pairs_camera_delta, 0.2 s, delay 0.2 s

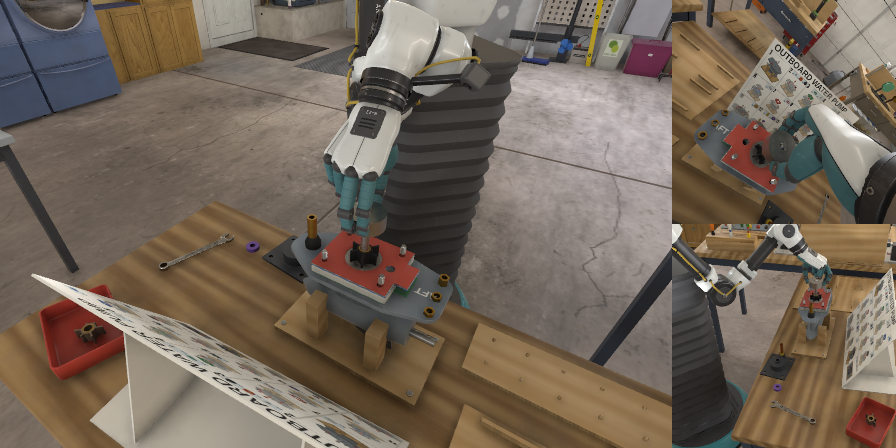R 43 -14 502, -1 79 61, -46 54 -71, 46, tips 15 16 124, 23 77 125, 7 77 125, -10 43 56, -22 42 51. Base. Camera 562, 1 -79 -61

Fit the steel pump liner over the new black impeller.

position x=+0 y=+14 z=+11 grip=-15 thumb thumb_x=+3 thumb_y=+23 thumb_z=-4 index index_x=-1 index_y=-12 index_z=-2 middle middle_x=-1 middle_y=-11 middle_z=-3 ring ring_x=+0 ring_y=+0 ring_z=+0 little little_x=+1 little_y=-1 little_z=+1 | base forward=+0 left=+0 turn_left=+0.0
